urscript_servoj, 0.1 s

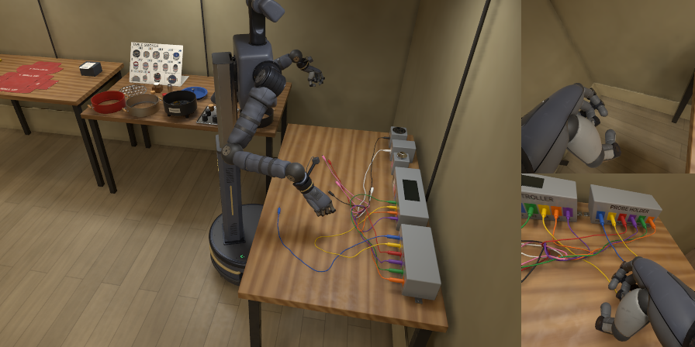R joints -39 22 61 108 57 -65 13, 225 -600 944, 20 28 -94, 64 -77 -9, 12, tips 17 28 106, 18 66 108, 7 43 74, -10 41 66, -22 39 59. L joints -11 35 17 128 35 -78 42, 441 350 1024, 14 -31 -94, -91 -42 0, 12, tips 17 -27 107, 17 -66 108, 6 -44 74, -10 -40 66, -21 -39 60. Torso joints 831. Base. Camera -182 -1757 2032, 11 79 -60, 99 -14 -1
servoj([-0.6751, 0.3803, 1.0708, 1.8763, 0.9863, -1.1416, 0.2327]) # right
rq_move(223) # right
set_thumb([0.017, 0.028, 0.106]) # right
set_index([0.018, 0.066, 0.108]) # right
set_middle([0.007, 0.043, 0.074]) # right
set_ring([-0.010, 0.041, 0.066]) # right
set_little([-0.022, 0.039, 0.059]) # right
servoj([-0.1965, 0.6149, 0.2967, 2.2412, 0.6129, -1.3671, 0.7316]) # left
rq_move(222) # left
set_thumb([0.017, -0.027, 0.107]) # left
set_index([0.017, -0.066, 0.108]) # left
set_middle([0.006, -0.044, 0.074]) # left
set_ring([-0.010, -0.040, 0.066]) # left
set_little([-0.021, -0.039, 0.060]) # left
set_torso([0.831])
set_base([0.000, 0.000, 0.0000])

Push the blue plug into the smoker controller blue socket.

servoj([-0.8078, 0.3083, 1.1287, 1.8705, 1.2355, -1.1396, -0.0931]) # right
set_thumb([0.017, 0.027, 0.106]) # right
set_index([0.018, 0.066, 0.107]) # right
set_little([-0.021, 0.039, 0.059]) # right
set_middle([0.007, -0.044, 0.074]) # left
set_base([0.000, 0.000, 0.0002])
